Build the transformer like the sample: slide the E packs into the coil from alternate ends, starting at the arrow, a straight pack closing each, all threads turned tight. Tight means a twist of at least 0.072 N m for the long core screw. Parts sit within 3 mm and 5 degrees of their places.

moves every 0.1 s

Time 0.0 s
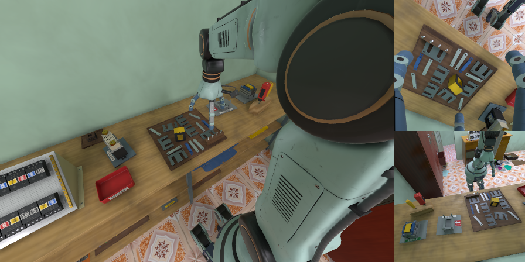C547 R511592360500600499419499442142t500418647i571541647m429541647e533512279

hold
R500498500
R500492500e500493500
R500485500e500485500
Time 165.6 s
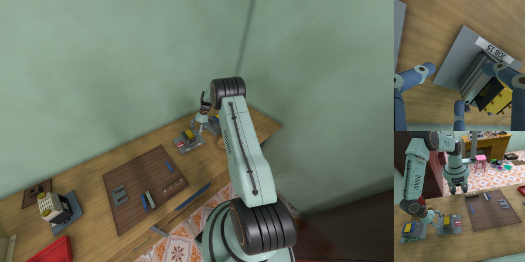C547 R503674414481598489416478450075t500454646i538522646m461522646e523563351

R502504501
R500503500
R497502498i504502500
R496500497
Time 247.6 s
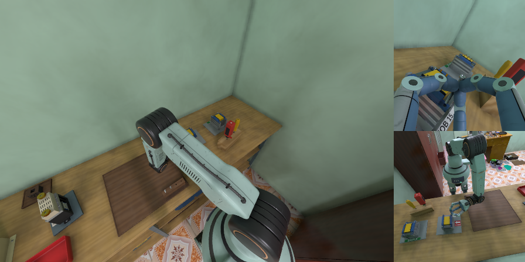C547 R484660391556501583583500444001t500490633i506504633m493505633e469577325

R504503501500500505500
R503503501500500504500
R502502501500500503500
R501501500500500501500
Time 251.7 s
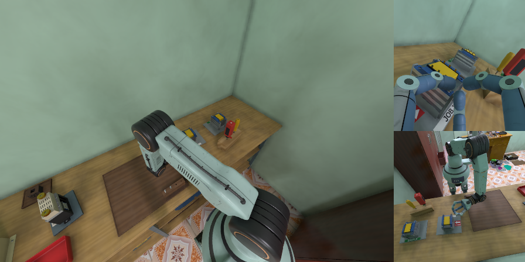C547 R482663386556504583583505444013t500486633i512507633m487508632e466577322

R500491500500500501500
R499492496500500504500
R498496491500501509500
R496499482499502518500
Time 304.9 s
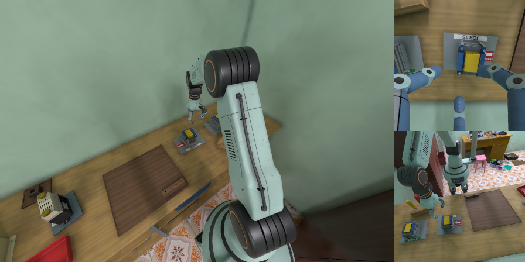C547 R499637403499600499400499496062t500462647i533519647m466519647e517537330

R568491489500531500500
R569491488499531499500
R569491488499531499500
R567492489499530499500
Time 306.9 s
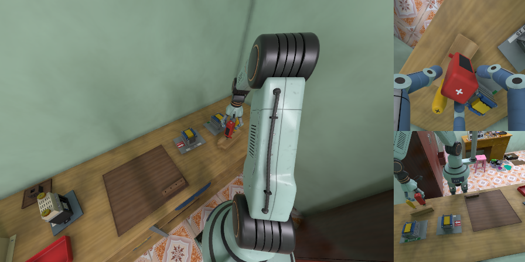C547 R550644394500600500428500570057t500465647i532518647m468519647e540529325

R500543501t500506500i496498500m504498500
R500537500t500506500i496498500m504497500
R500529499t500506500i496498500m504497500
R500517500t500506500i496498500m504498500
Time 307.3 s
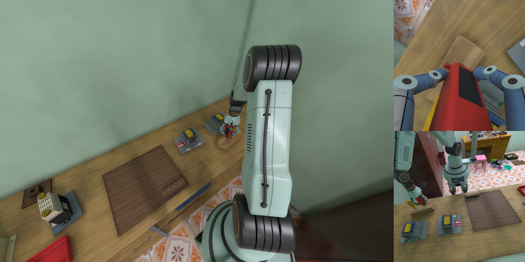C547 R550659394500600500428500570046t500472647i527516647m472516647e541536333

R500508500t500506500i499500500m500501500
R500504500t500505498i493496498m507497498
R500504500t500514493i480488491m521488491
R500503500t500523488i468482482m532481482
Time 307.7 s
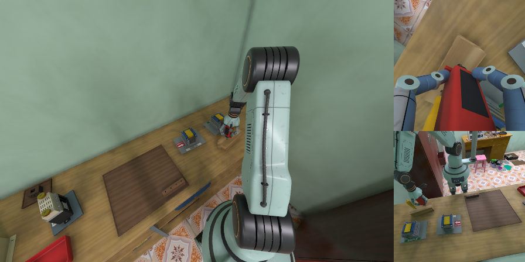C547 R550660394500600500428500570040t500476645i526514646m474515646e541537334

R500503500t500525487i466481479m534480479
Rt500524488i466483480m533482480
hold
hold
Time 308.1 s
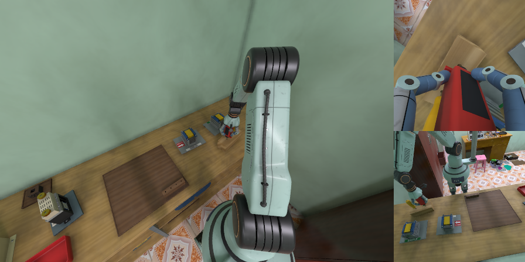C547 R550660394500600500428500570039t500477645i525514645m474514646e541537334

Rt500523488
hold
R500501500
R500498500
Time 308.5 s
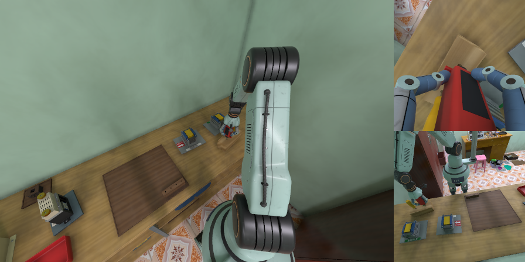C547 R550660394500600500428500570039t500477645i525514645m474514646e541537334

R500491500
R500474500
R500457500i466484480m534483480
R499446500
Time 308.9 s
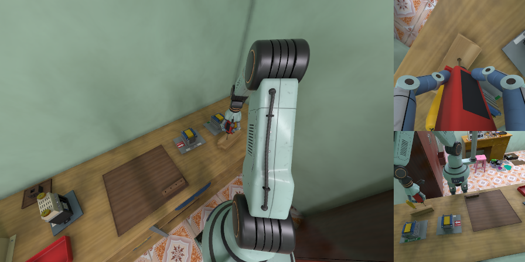C547 R550648394500600500428500570039t500477645i525514645m474514646e540532329

R495446500
R481458502
R465474504
R448488505m535484480
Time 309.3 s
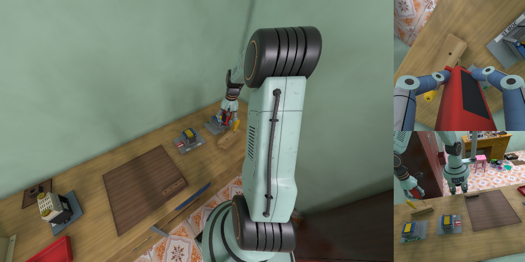C547 R539632395500600500428500570039t500477645i525514645m474514646e536526321

R436495506
R431499505
R431499505
R437500505
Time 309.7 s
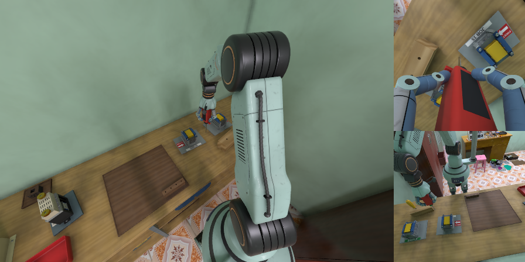C547 R510632397501600500428501570039t500477645i525514645m474514646e526528322

R448500504499500501500
R466499503
R484499501
R495499500t500520490i465485479m536485479
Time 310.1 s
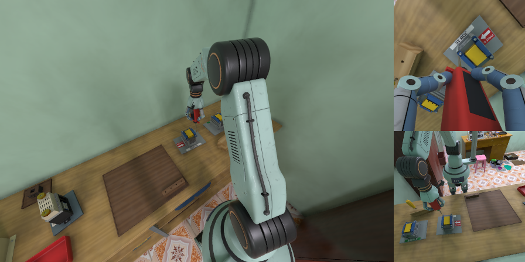C547 R497632398500600499428501570036t500480644i525514645m474513646e519531325

hold
hold
R501501500501500501500t500518491i464486479
R502506498503500503500
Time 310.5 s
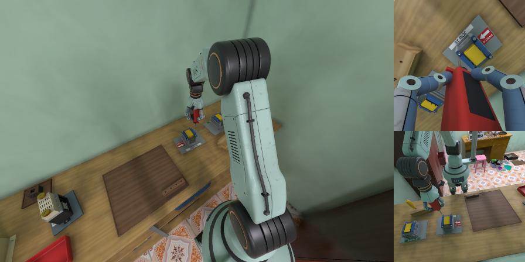C547 R497633398499600500428499570036t500480644i525514645m474514646e519531324

R504512495505500505500
R504515496t500517492m537486479
R502515499502500501500
R500515500
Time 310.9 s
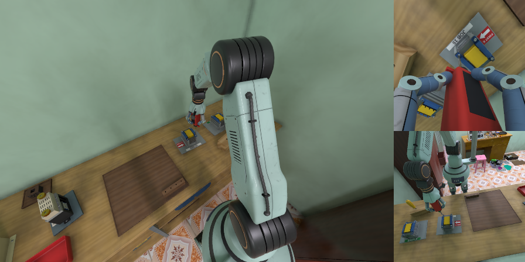C547 R498639397495600504428493570036t500480644i525514645m474514646e520531324

R499513500
R500511500t500516492i463486478m537486478
R500510500t500520489i468482481m533483481
R500509501
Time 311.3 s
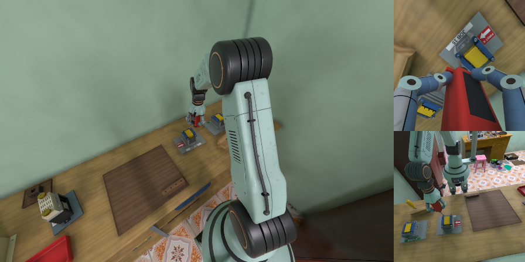C547 R498640398495600505428493569036t500481644i525513645m474513645e520531325

R500508501
hold
hold
hold
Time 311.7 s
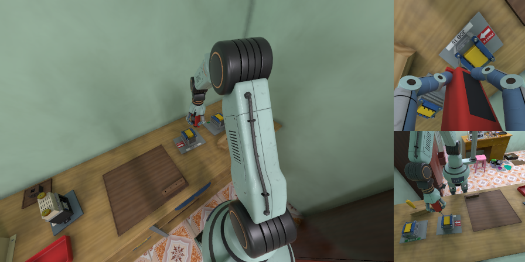C547 R498640398495600505428493569036t500481644i526513645m474513645e520531325

hold
hold
R500508500
hold
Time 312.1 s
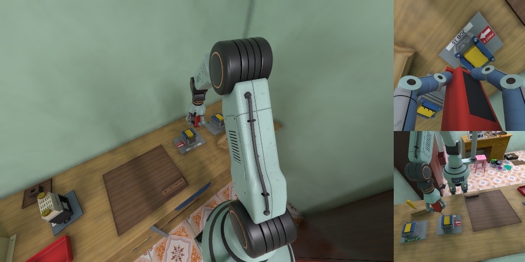C547 R498640398495600505428493569036t500481644i526513645m474513645e520531325

hold
hold
R500508500
hold
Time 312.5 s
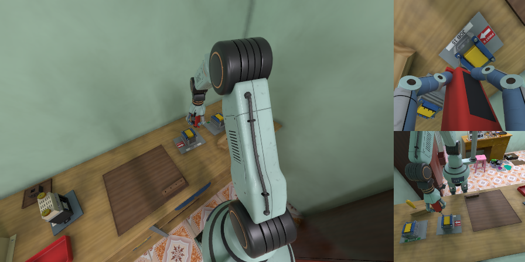C547 R498641398495600505428493569036t500481644i526513645m474513645e520531325

hold
R500508500
hold
R500508500
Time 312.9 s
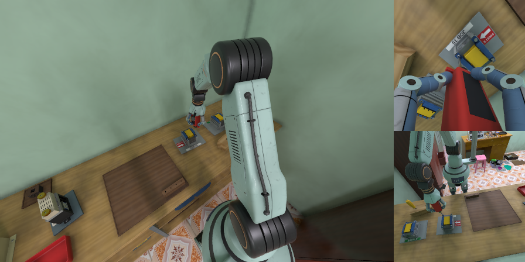C547 R498641398495600505428493569036t500481644i526513645m474513645e520531325

hold
R500508500
Ri466486481m530480481
R499508499499501500500i462491481m525476482
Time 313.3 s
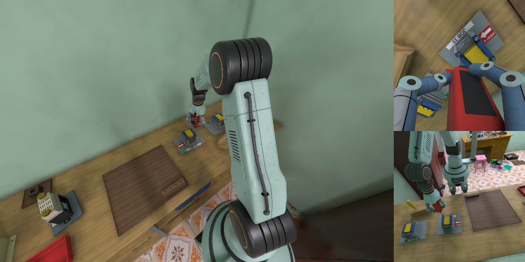C547 R498641398495600505427493568036t500481644i530507645m480519645e520531325

R499509498i461493481m523473482
hold
Ri463489482m527478482
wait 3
R499508499498495501500
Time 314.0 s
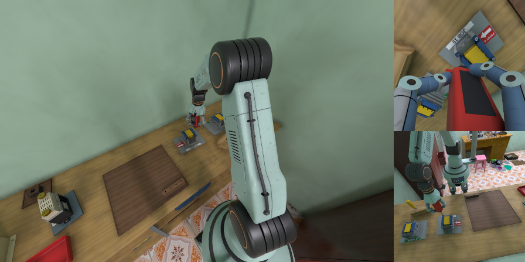C547 R498641398495600506427493567036t500481644i530507645m480519645e520531325

R500508499498488501500
R501507500499484500500
R501506500499484500500
R500504500498487500500i466484481m531482481
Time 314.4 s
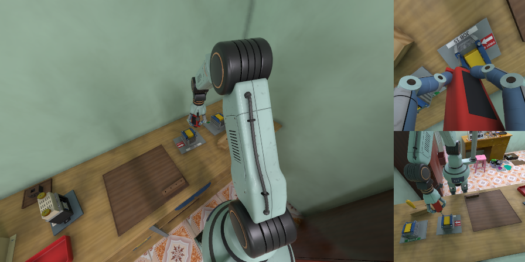C547 R499641398494600504413492549035t500481644i527511645m476515645e520532326

R500500500498492500500
R500490500499496500500i468482481m533484480
R500480499
R497477497
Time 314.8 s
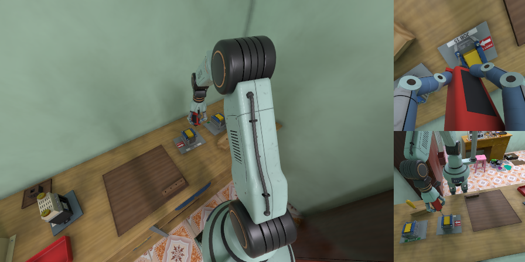C547 R499636398493600503411493545036t500480644i529508645m478517645e521531324

R493482495m531484481
R484490491
R476496486499500499500
R473498483
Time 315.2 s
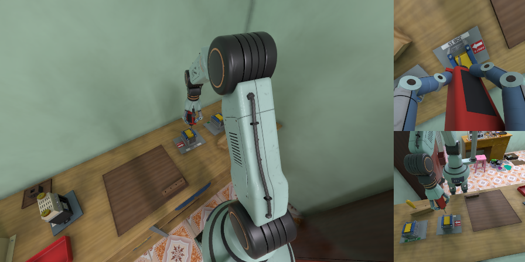C547 R491632393494600502411494545036t500481644i529508645m479517645e519528320

R475498484
R483499489
R491499494
R497499498
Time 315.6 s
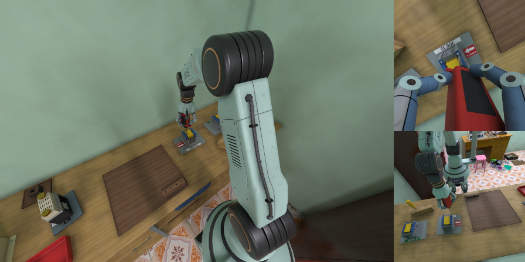C547 R485632389495600502411494545036t500481644i529508645m479517645e516527318

hold
hold
R501503501i467483481m531485481
R503510503500500501500
R503515503
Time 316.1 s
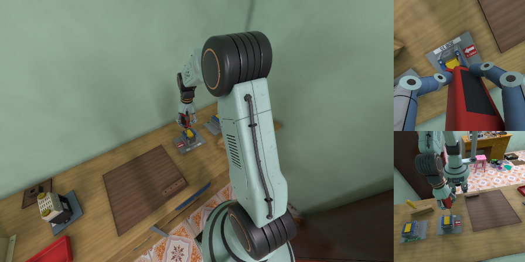C547 R485634390494600502411494545036t500481644i530507645m480518645e516528319

R502517502500500501500
R501516500
R501514499
R500511499
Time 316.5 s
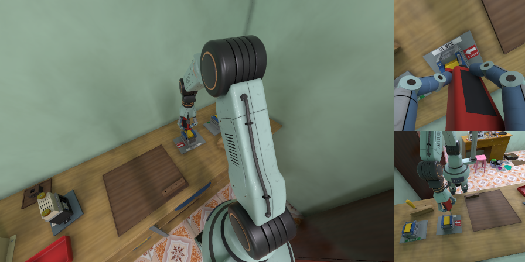C547 R485639390493600502411493545036t500481644i530507645m480518645e515530322

hold
R500510500i463489481m526478481
R500509500
hold
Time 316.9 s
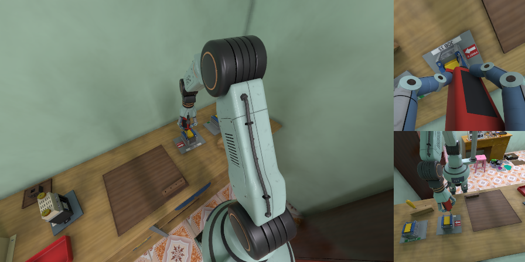C547 R485640391492600503411492545035t500481644i529508645m478517645e515530322

R500508499
hold
hold
hold
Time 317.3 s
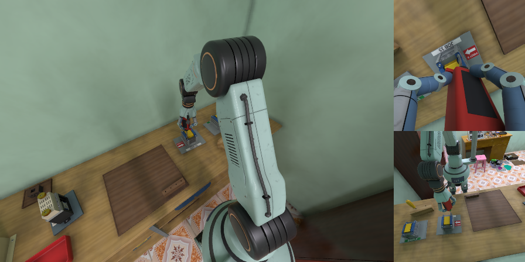C547 R485640390492600502411492544035t500481644i529509645m478516645e515530322

hold
hold
hold
R499508501
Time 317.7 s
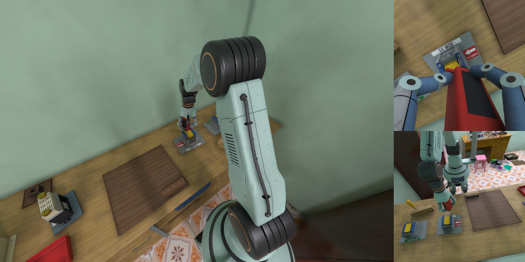C547 R485640390492600502411492544035t500481644i528509645m477516645e515530322

hold
hold
hold
hold
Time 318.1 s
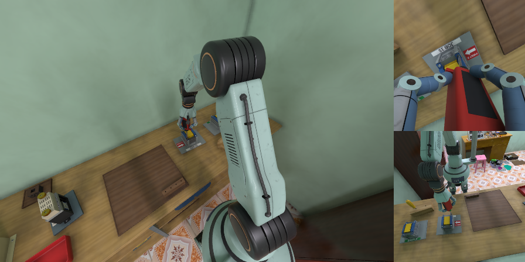C547 R485640390492600502411492544035t500481644i528510645m477516645e515530322

hold
R501508499
hold
hold
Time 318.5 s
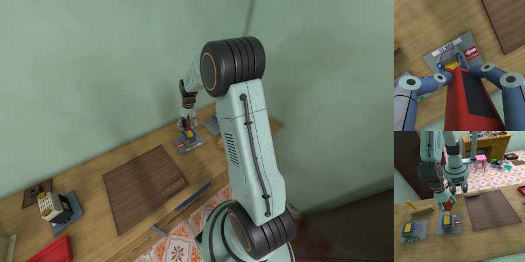C547 R485641390493600502411493544035t500481644i528510645m477515645e515531323

hold
R500506500
R500506500
R500507500
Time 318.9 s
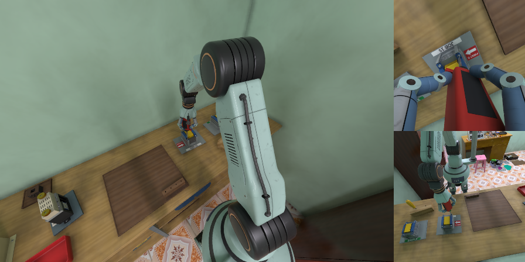C547 R485641390493600502411493544035t500481644i528509645m477516645e515531322

hold
R499508500
Ri463490482m527478483
Ri464489482m527479482
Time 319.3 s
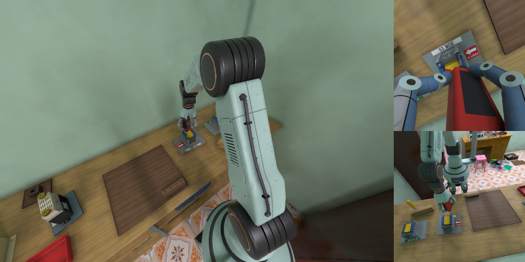C547 R485641391492600503410492543035t500481644i530507645m479518645e515531322

hold
hold
R500507500499495500500
R500507500499489500500
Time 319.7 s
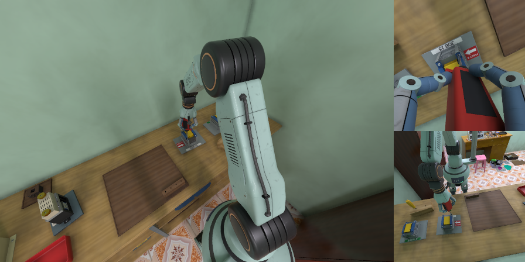C547 R485641391492600502408492537035t500481644i529508645m478517645e515531322

R500507501499486500500
R500505501499486500500
R499503501499489500500i465486482m530482482
R499500500500492499500
